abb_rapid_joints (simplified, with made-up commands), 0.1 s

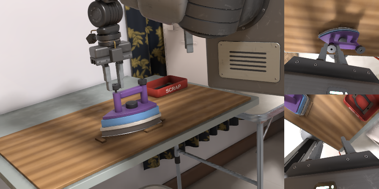R joints 120 33 -113 130 -70 16 148, 420 -221 992, 0 0 -100, 60 -80 0, 60. L joints 107 9 -109 101 -71 14 159, 497 69 938, 0 0 -100, -37 -93 0, 26. Torso joints 701. Base. Camera -222 796 1237, 62 -72 -31, -78 -62 -10
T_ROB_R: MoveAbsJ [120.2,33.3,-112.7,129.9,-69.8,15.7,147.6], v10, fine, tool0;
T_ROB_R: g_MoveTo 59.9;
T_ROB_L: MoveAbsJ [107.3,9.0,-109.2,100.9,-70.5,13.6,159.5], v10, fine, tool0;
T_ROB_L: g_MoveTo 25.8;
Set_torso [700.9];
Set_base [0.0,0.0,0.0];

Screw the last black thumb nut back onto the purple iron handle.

T_ROB_R: MoveAbsJ [120.2,33.2,-112.6,129.9,-69.8,15.7,147.7], v10, fine, tool0;
T_ROB_L: MoveAbsJ [106.8,9.1,-109.4,101.2,-70.4,13.0,159.4], v20, fine, tool0;
T_ROB_L: g_MoveTo 0.0;
